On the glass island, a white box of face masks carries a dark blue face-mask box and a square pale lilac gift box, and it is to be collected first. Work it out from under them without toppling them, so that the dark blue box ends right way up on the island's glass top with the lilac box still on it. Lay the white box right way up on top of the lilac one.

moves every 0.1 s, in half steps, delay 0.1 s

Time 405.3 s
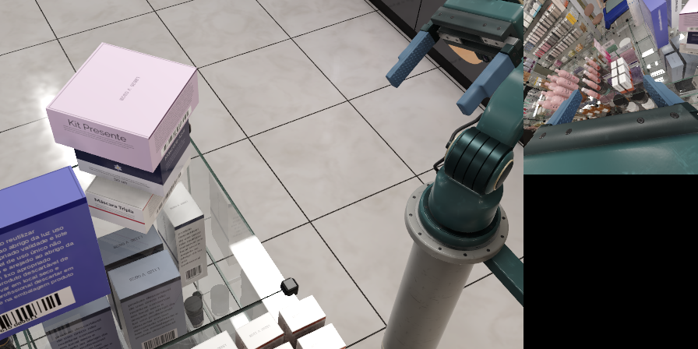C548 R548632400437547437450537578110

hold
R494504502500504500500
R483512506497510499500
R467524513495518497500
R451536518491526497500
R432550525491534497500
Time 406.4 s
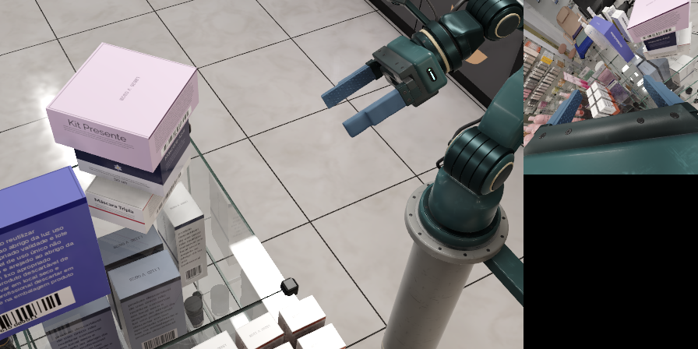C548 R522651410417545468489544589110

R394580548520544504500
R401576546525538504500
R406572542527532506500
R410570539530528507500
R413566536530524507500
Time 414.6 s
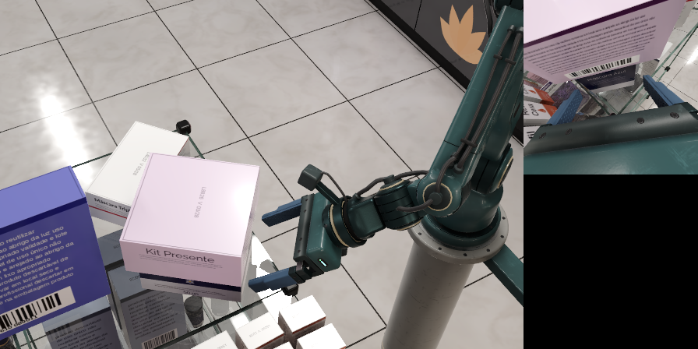C548 R504706396425565507514505599109

R535438524437528487500
R529436528435534488500
R518440534439538487500
R511444539440544484500
R498452545444548483500
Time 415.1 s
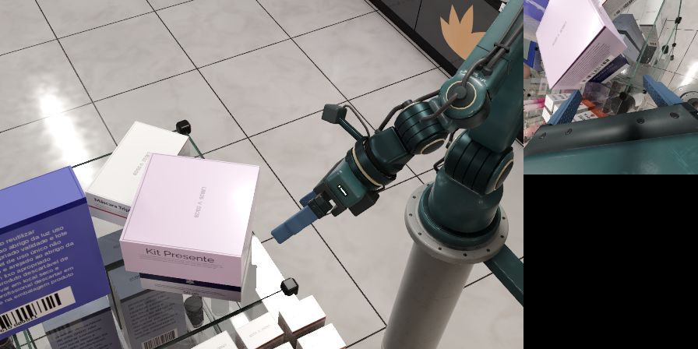C548 R513691402433574489539547579109

R489460548449550481500
R477470552454552477500
R469478553460552475500
R457488554463550472500
R448496553466548469500
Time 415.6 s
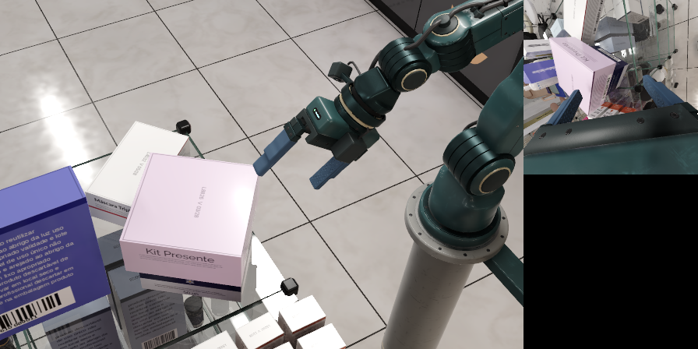C548 R511683412439578483570562536109

R436506555467546465500
R420514558466544461500
R408524560466538461500
R403532556468532462500
R401538550471524463500
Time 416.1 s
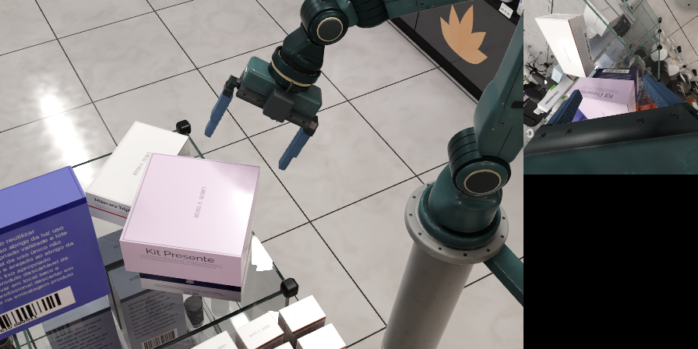C548 R494684427459589479591538484109

R399540544475516468500
R398544541480510473500
R394548536484504478500
R397548532488500483500
R410542526492498488500
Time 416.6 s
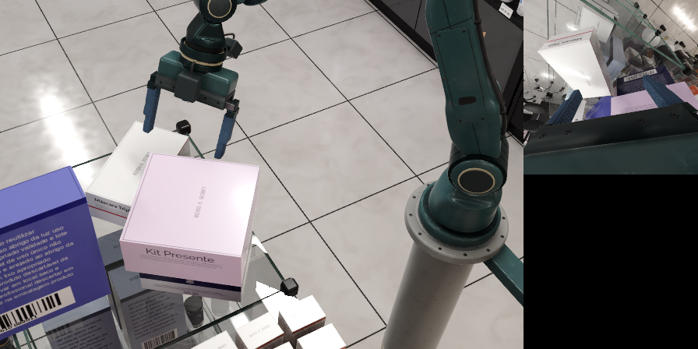C548 R469694437480592465594508467109

R430532519496498493500
R455522511497498497500
R475512506
hold
hold
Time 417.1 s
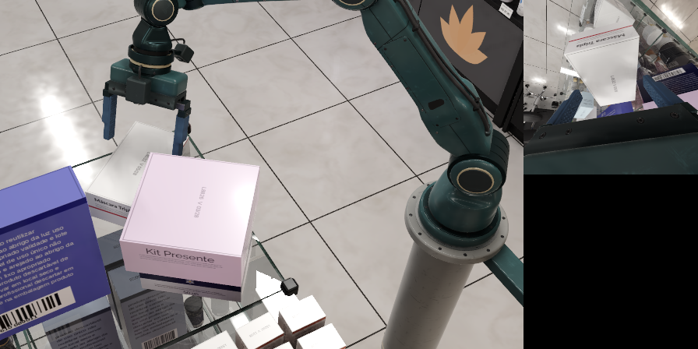C548 R454701442487591461595500468109

R500500500
hold
hold
R500508494500502500500
R501520485500504500500
R499536479
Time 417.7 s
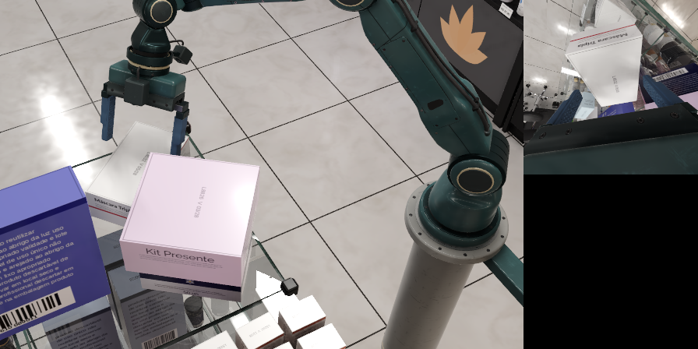C548 R453702441486591461595500468109

R494548477
R492554475
R492554475
R494544483
R496530489
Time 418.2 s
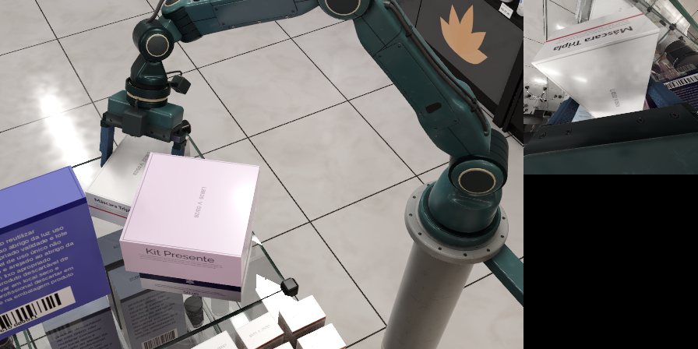C548 R452714436486591461594500467109

R498514494
hold
hold
R500500500500500500495
hold
hold
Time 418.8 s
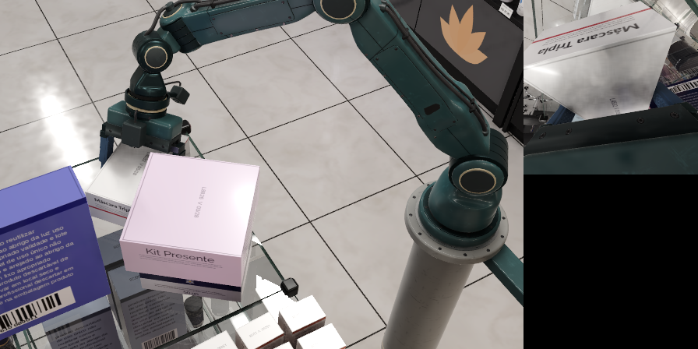C548 R451717435486591461594500467109

R500500500500500500495
hold
R498500501500500500495
hold
hold
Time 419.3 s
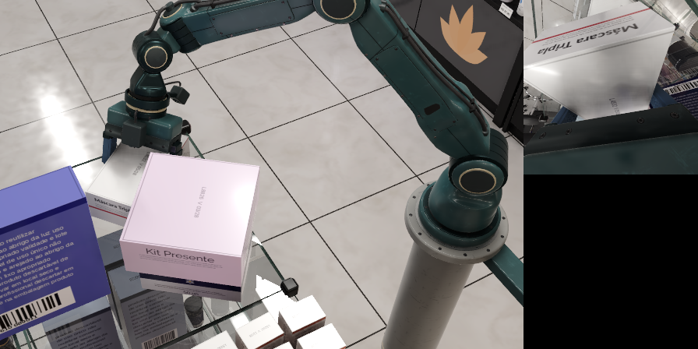C548 R451717435486591461594500467099

hold
R500500500500500500495
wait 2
R489490506
R480478509500502500500
R475458515500508500500
R480438515500516500500
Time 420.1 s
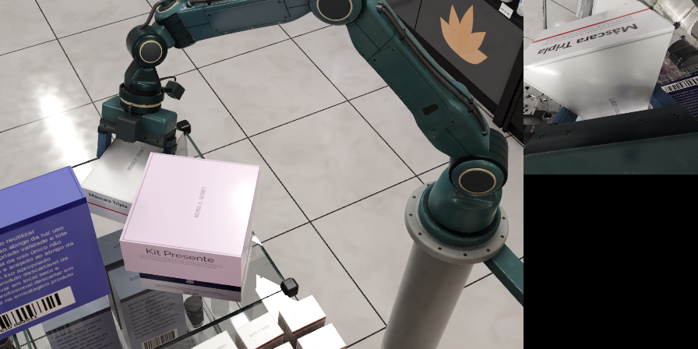C548 R449714436486591461594500466098

R487414519500528500500
R497404516500534500500
R502402512500538500500
R505410509500540500500
R508418504500542500500
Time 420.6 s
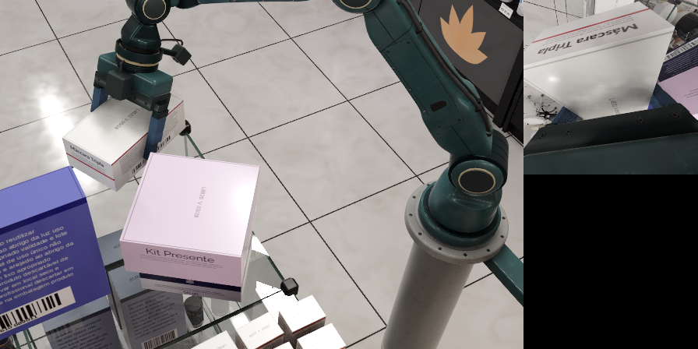C548 R447696439478591465584500446098

R512426498500540500500
R514432491500540500500
R516440484500540500500
R520448477500542500500
R523456469500540500500
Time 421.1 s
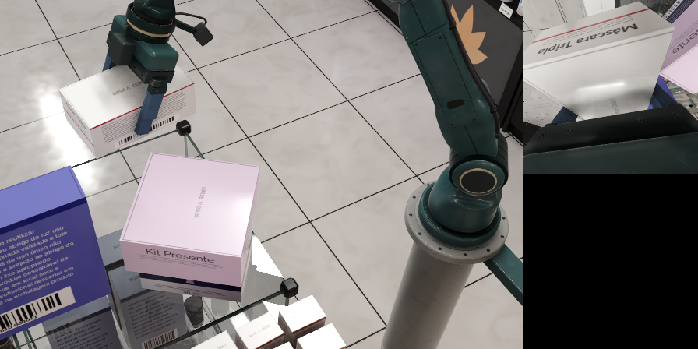C548 R450677438466591476558500419098

R531464460500540500500
R534468451500540500500
R539476440500540500500
R545482432500540500500
R550488422500538500500
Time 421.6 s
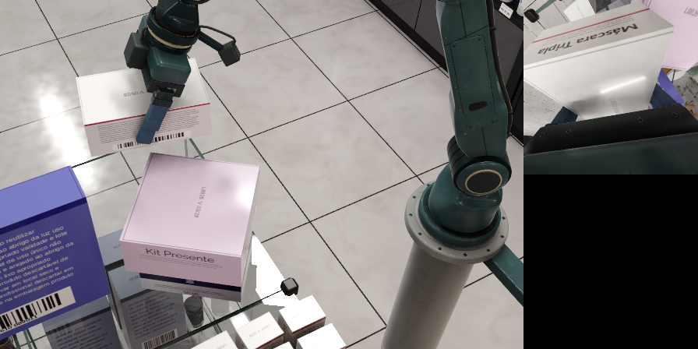C548 R458669426460591489527500404098

R555492412500538500500
R559500406500536500500
R559506406500534500500
R549516420500528500500
R537522441500520500500
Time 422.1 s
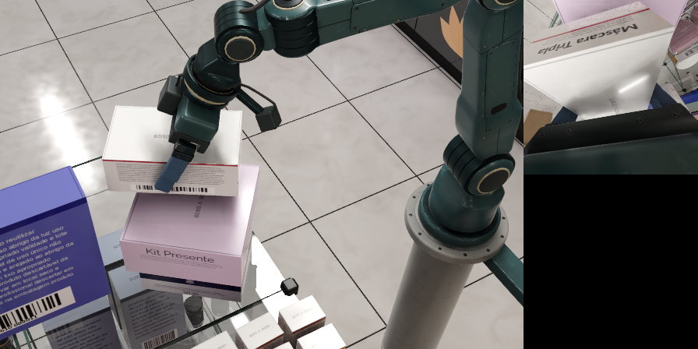C548 R472669405458591501496500400098

R521524468499510498500
R509520484499504498500
hold
R500504500
hold
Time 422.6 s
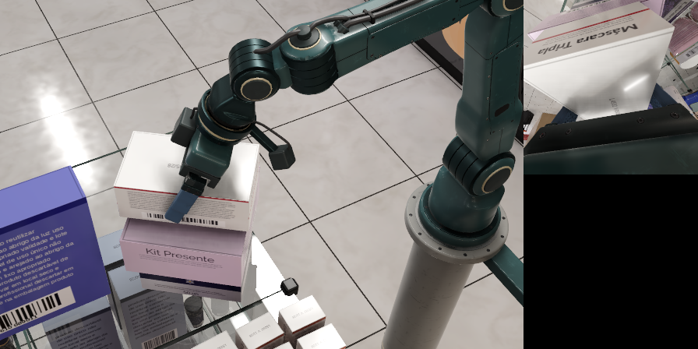C548 R476674399459591504489500401098

hold
hold
R500506500
R500514500
R500516500
R500512500500500500512
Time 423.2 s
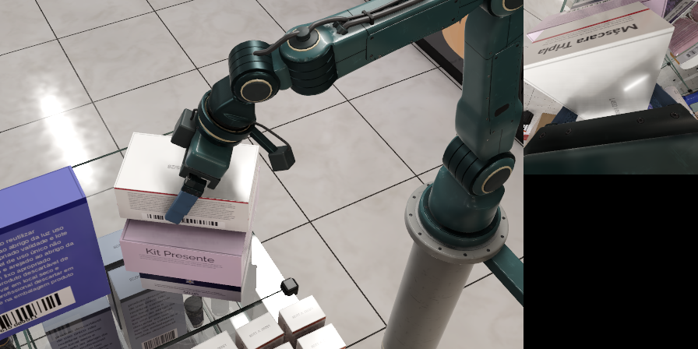C548 R475675399459591504490500401098

R500506500
hold
hold
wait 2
R506488498
R514472497
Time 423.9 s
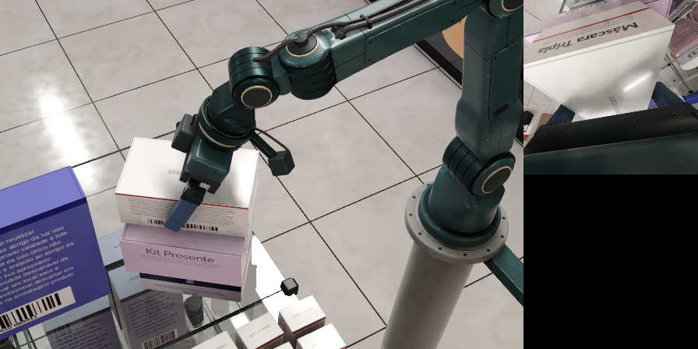C548 R475676399459591504490500401110

R524446496
R533428497
R537418496
R539416496
R534422495
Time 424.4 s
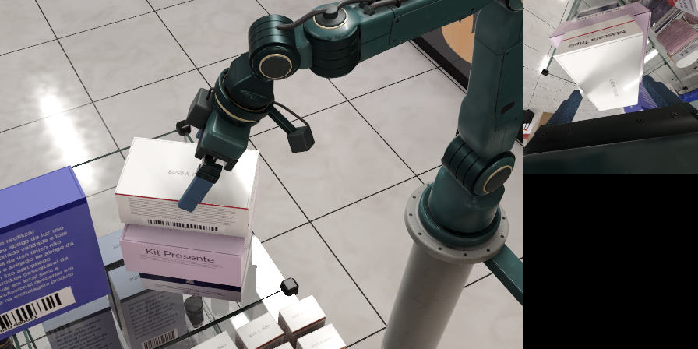C548 R481663398459591504490500401110

R530436496
R518460498
R512476498
hold
hold
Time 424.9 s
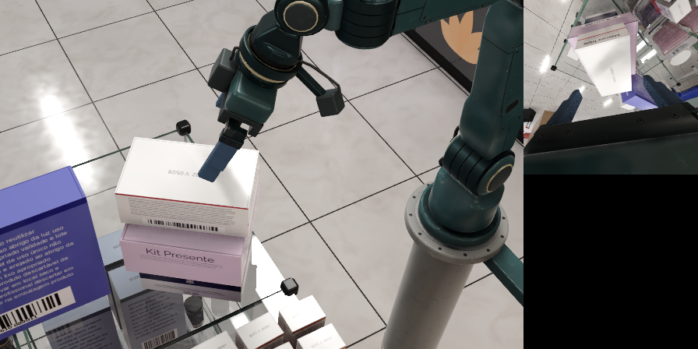C548 R488650398459591504490500401110

hold
hold
hold
hold
hold
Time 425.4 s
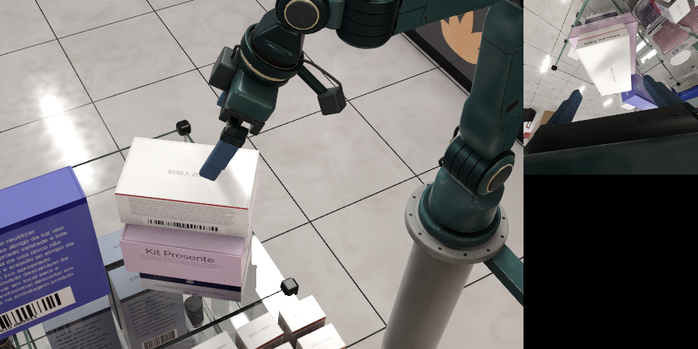C548 R488649398459591504490500401110

hold
hold
hold
hold
hold
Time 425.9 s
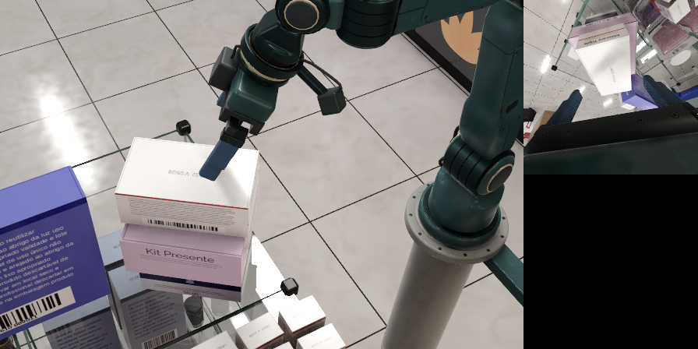C548 R488649398459591504490500401110

done
